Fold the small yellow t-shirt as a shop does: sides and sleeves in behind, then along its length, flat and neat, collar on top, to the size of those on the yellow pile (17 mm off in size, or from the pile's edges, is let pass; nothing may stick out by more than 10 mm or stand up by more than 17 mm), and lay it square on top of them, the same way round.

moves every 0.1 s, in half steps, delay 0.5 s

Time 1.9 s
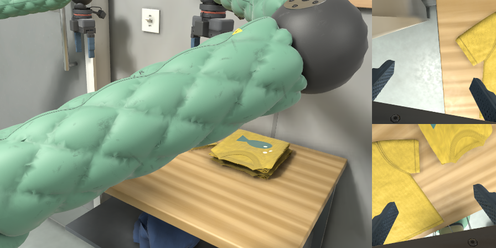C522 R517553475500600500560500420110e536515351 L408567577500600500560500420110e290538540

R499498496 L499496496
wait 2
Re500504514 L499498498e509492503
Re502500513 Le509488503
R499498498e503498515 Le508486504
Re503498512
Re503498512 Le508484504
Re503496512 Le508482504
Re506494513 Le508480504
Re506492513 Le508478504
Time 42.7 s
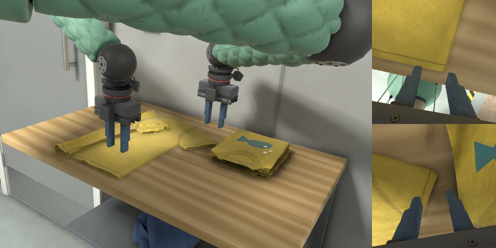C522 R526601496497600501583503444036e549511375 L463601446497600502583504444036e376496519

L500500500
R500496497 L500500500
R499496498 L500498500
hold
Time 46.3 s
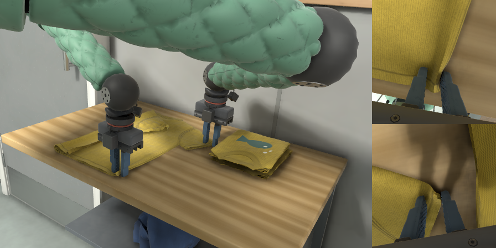C522 R524617497496600502583504444020e546520378 L462617447497600502583504444021e377507518

R494502499500500500497 L494502502
R493502500 L494502502502500499497
R494502502499500498497
L493502500499500498497
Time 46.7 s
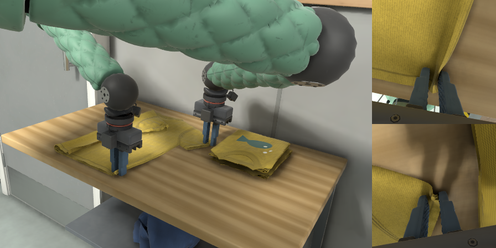C522 R524617498497600502583504444013e546520378 L462617447497600502583504444015e376507518

R494502499500500500497 L491502502
R494502499
hold
hold
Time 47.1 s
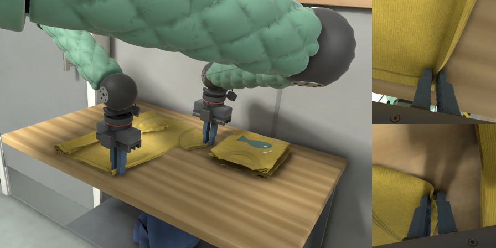C522 R523617498497600502583504444006e546520379 L461617447497600503583504444009e376507518

hold
R496490501499500498507 L496498501
R494478499 L496494501
R494468502500500500507 L494490499
R491462502 L494488499
R488460504 L494486499e504490499
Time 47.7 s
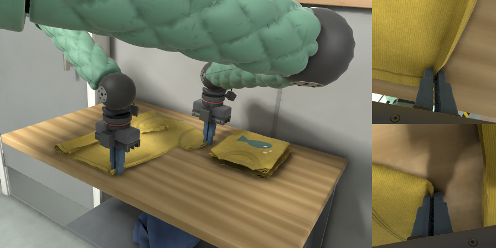C522 R523617498497600502583504444003e546520379 L461617448497600502583503444005e375507519

R485458507 L493486500e500494500
R481458512 L492486503e492498503
R475456514499500498500 L491486504499500498500e486500505
R469458519496500495500 L489486506496500495500
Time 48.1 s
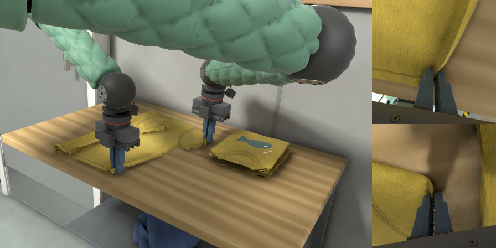C522 R522613499497600502583504444004e547518379 L460616448497600502583503444005e374506519

R463456524495500491500e479478551 L486484508494500492500
R457460526493500488500 L483486508493500488500
R452460529489500486500 L483486508492500486500
R449464532487500483500 L482486509489500483500
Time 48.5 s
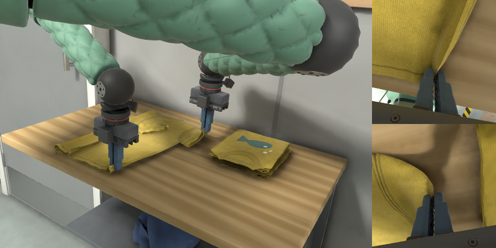C522 R519605501497600502583504444004e546514380 L459614448497600502583503444005e373504520

R446468534486500478500 L481486512487500480500
R442476537485500477500e435482600 L480490510483500478500
R439482539483500475500 L480492510483500475500
R438488540482500473500 L479494511482500473500e406522512
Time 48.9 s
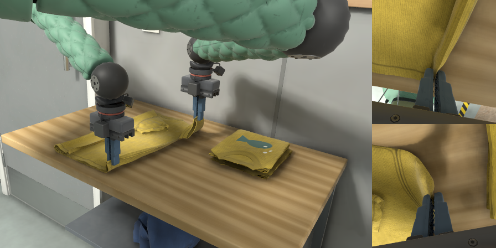C522 R512597506503600498583496444004e543509390 L457611450504600498583496444005e364504523

R439494539482500473500 L479496511482500473500
R441502538482500473500 L480498510482500473500
R446508534483500475500 L482498509483500475500
R450514531485500477500e399518585 L483502508485500477500
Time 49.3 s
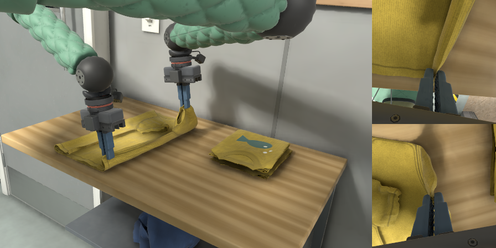C522 R501592513518598487581478445004e532503407 L454609453518598488581478445005e347507526

R455518527486498478500 L488504507486500478500
R460522523488498481500 L490506503485500481500
R465528520489500483500 L491504505487500483500
R472530516492500486500 L492506503492500486500
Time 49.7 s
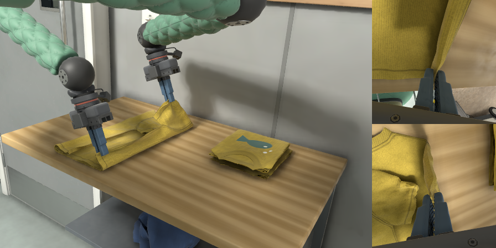C522 R489592522536590475574456449004e515503426 L449608455536590476574457449005e327512527

R475532514493500488500 L492506503493500488500
R481532512495500491500 L493506500495500491500
R485532507498500494500 L494508499496500495500
R490530503 L498508497498500497500e506498501
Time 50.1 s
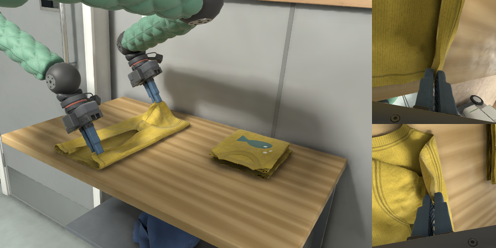C522 R479596528548581466567441455004e498507438 L446610457548581467567441455004e315517526

R496526501499498498500 L499506496
R494526499e459528512 L499504496
R496520498e461524515 L499504496
R499510498 L499502496
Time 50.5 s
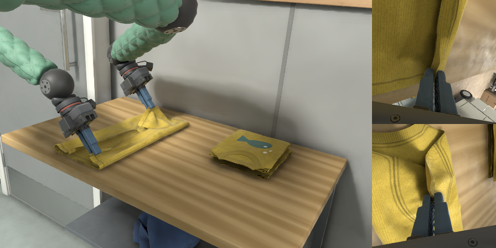C522 R474604531554575462562434458004e488513443 L445611459555575463562434458004e310519525

hold
hold
hold
hold
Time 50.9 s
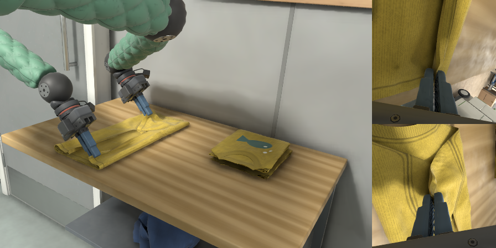C522 R473610532556574462562433459004e484516444 L445613459556574463561433458004e310519525

hold
R501496494 L500498493
L501498492
hold
R502496496
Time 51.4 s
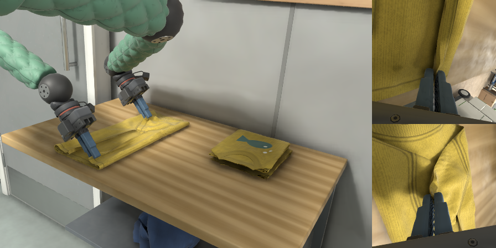C522 R473611532556574462562433459004e484516444 L445613459555574463562433458004e310520525

hold
R500496497501500502516 L499498496500500500516
R497496500502500503500 L496496498502500503500
R494494502505500506500 L493494500505500506500
R490492503507500510500 L491492502509500511500
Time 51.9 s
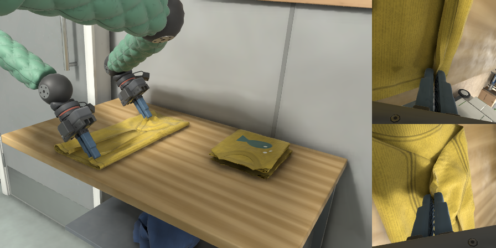C522 R473611532556574462562433459004e484516444 L445613458555574463562433458004e310520525

R488492504510500513500 L490494503511500514500
R486496505512500519500 L488498504512500519500
R485498507514502522500 L485500507513500520500
R483500508517502525500 L483500508515500523500e540466510
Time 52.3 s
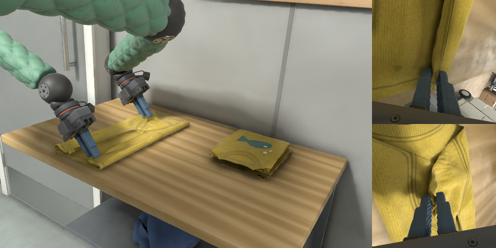C522 R473611533554576463563435458020e485516444 L444613459554576464563435457020e310519525

R480500510517500525500 L482500509517500525500e544466509
R480500510517500522500 L482498509515502523500
R475498514515500519500 L480500507513500520500
R473498513512500519500 L480496510513500517500
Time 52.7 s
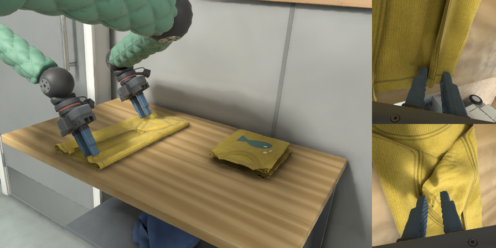C522 R470610534544584470570446453020e490516441 L441613461544584470570446453020e313515526

R472496516511500517500 L479496511512500516500
R477498513511500514500e491514502 L480496510511500517500
R482496509511500514500 L480494510511500517500
R491488502512500516500 L483486511511500517500
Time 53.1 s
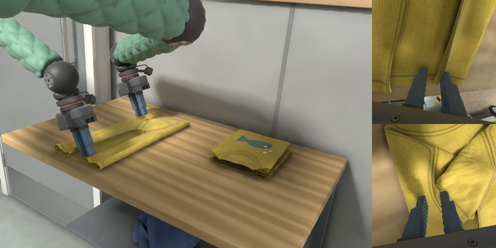C522 R466611537530593480577464447020e496517437 L438613463530593480577463448020e320509528

R496476495511500517500 L486474511512500516500
R500458490511500517500 L490454513512500516500e524454505
R497442487512500516500 L489436516512500516500e521442504
R501424484512500516500 L492418519511500517500e520434503
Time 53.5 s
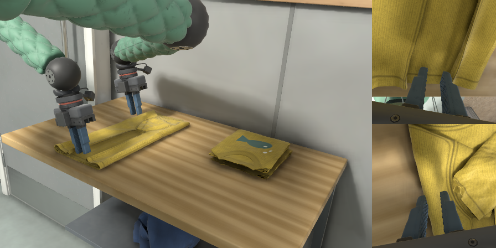C522 R460611541519597487580477445020e498518436 L433613466519597487580477445020e324505528

R501420482509500515500 L493412518511500517500
R502440486507500512500 L497432512507500512500
R498474491 L498470504
hold
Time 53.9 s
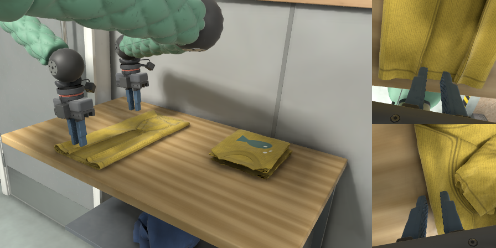C522 R460603540508600495582491444020e507517430 L431604469508600495582490444020e328496529

hold
hold
hold
R535494476500486500528 L490496523502512499528
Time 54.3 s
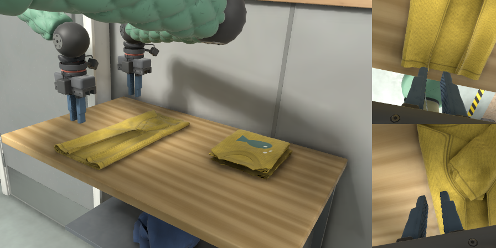C522 R460592537500600500583500444020e514513424 L430592472500600500583500444020e329486529

R568492460500474500500 L478494550502524499500e457488500
R583492454500468500500e544498459 L474492565500528500500e452484497
R577492459500466500500e538494464 L480492563500530500500
R573494464500466500500e531494468 L486494567500530500500
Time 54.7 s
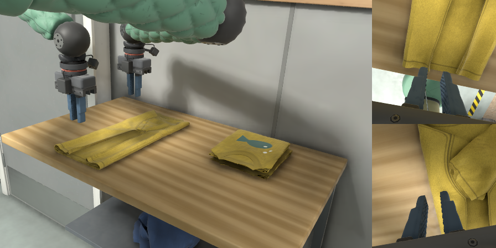C522 R460592538500600500583500444020e514513424 L430592473500600500583500444020e330486529

R567494469500466500500 L490494566501530502500
R558496473500466500500 L497496565501530502500
R555496476500466500500 L505496562500532500500
R551498481500464500500 L511496564500534500500
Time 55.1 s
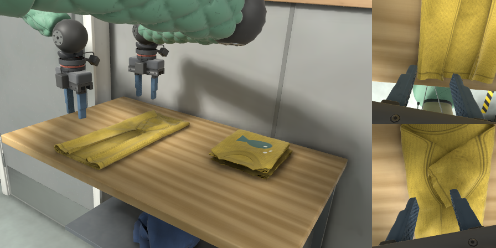C522 R475591530500600500593500462048e524511415 L425591485500600500571500429048e320483529

R546498485500464500500 L517496562500534500500e511498501
R544498489500464500500 L524496567503534500500e524498502
R545498490500464500500 L526496571503536500500e527502502
R544498494500464500500 L529498574500536500500e530510502
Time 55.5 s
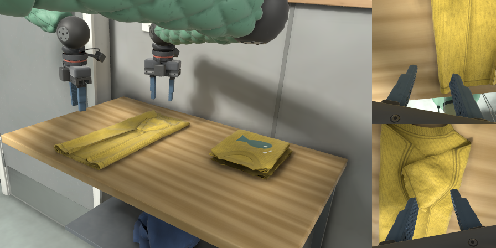C522 R487591524500600500599500486048e531510407 L424591499500600500553500415048e314481528

R539498498500462500500 L533496576500538500500e532510503
R534500499500464500500 L536496573502538499500e542514503
R530500500500466500500 L536496570502536499500e542516503
R524498502502466499500 L538496566500534500500e550518502
